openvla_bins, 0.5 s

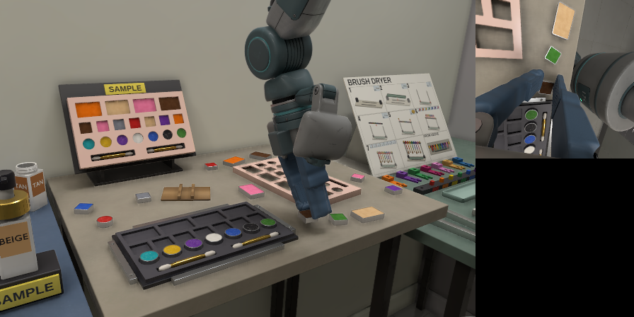R 126 78 602, 27 95 14, 37 3 -93, 21. Base. Camera 291, 2 -95 -31

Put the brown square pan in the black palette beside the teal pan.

53 125 99 128 114 124 46 128 128 128
